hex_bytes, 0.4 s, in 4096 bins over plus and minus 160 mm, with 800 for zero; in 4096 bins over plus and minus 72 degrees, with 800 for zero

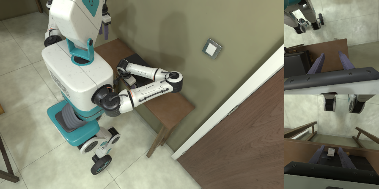R 51 942 724, 23 96 19, -65 0 76, 60. L -167 782 1045, 0 100 0, -64 0 77, 60. Base. Camera 980, 11 81 58, 99 -14 0

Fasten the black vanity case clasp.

8048028B7800800800884800800800800800800885800800800
